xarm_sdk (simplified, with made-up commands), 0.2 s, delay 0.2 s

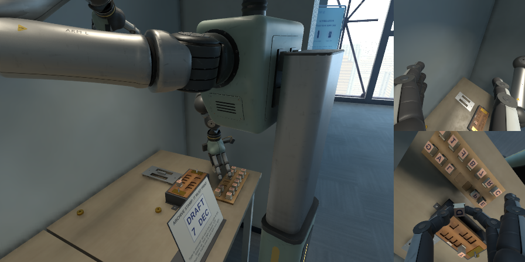R 258 -126 898, 1 -10 -99, -88 48 -6, 15, tips 0 -17 144, 23 89 140, 0 15 146, -23 89 140. L 492 137 1457, 67 -60 -43, -67 -74 -1, 126, tips 0 76 145, 23 -74 147, 0 -74 147, -23 -74 147. Base. Camera -237 598 1423, 59 -71 -37, -77 -63 -3
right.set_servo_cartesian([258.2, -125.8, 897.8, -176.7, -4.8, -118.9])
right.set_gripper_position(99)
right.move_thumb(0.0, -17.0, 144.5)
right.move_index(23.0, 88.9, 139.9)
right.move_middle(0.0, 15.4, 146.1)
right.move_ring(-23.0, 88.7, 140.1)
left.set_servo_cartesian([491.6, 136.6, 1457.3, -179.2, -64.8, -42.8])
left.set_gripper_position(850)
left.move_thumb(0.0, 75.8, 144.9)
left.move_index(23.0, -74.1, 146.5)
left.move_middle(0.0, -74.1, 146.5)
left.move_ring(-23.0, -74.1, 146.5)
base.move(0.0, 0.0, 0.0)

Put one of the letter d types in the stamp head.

right.set_servo_cartesian([290.4, -105.0, 908.8, -179.1, -0.7, -159.6])
right.set_gripper_position(1)
right.move_thumb(0.0, -8.0, 141.2)
right.move_index(23.0, 85.4, 141.2)
right.move_middle(0.0, -0.1, 139.9)
right.move_ring(-23.0, 86.8, 141.4)
left.set_servo_cartesian([491.4, 136.6, 1457.3, -179.0, -64.8, -42.9])
